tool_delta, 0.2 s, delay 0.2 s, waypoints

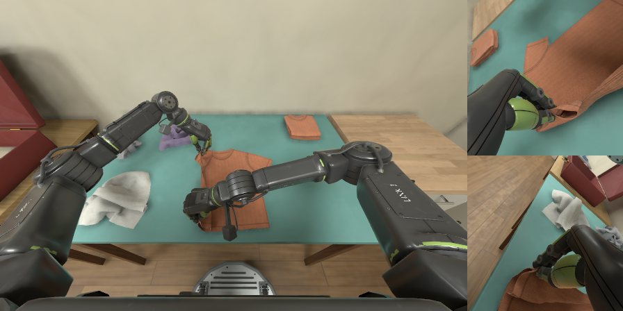R -116 507 188, -15 99 1, -99 -15 3, 0, tips 15 41 125, 25 49 125, 7 50 126, -10 43 56, -22 42 51. L -131 459 439, -9 100 -2, -99 -9 -4, 0, tips 15 -41 126, 25 -50 125, 6 -52 127, -10 -43 56, -22 -42 51. Base. Head 0 48. Camera 1369, 0 74 67, 100 0 0

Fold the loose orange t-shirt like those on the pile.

R501510501498500500500t505537481i493484492m497482489r500500500l500500500 L500525497494500500500t505461480i494517492m498521488r500500500l501501500 B500500500 E501500
